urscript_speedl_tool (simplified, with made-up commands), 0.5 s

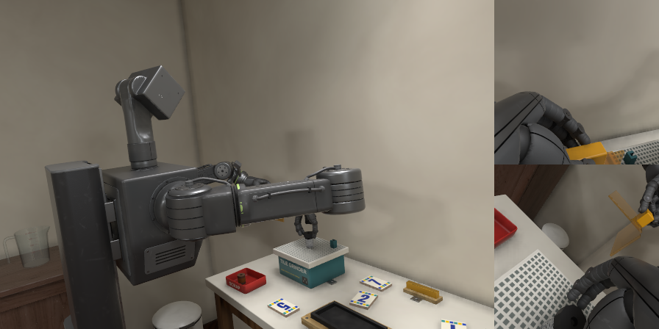R 153 384 1094, 0 100 0, -61 0 80, 38, tips 12 13 104, 20 64 105, 5 65 105, -8 34 55, -18 33 50. L 54 297 1259, 41 67 -62, -84 0 -55, 11, tips 13 -27 104, 20 -51 105, 5 -51 106, -9 -36 47, -18 -35 43. Base. Camera 1321, -1 13 99, 99 10 0

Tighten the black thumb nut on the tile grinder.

right: speedl(in_tool([0.007, 0.067, -0.001, 0.00, 0.00, -0.14]), a=5)
right: rq_move(159)
right: set_thumb([0.002, 0.004, 0.000])
right: set_index([0.000, 0.000, 0.000])
right: set_middle([0.000, 0.000, 0.000])
right: set_ring([0.000, 0.000, 0.000])
right: set_little([0.000, 0.000, 0.000])
left: speedl(in_tool([0.002, 0.001, 0.001, 0.00, 0.00, 0.00]), a=5)
left: rq_move(255)
left: set_thumb([0.000, 0.000, 0.000])
left: set_index([0.000, 0.000, 0.000])
left: set_middle([0.000, 0.000, 0.000])
left: set_ring([0.000, 0.000, 0.000])
left: set_little([0.000, 0.000, 0.000])
set_base([0.000, 0.000, 0.000])
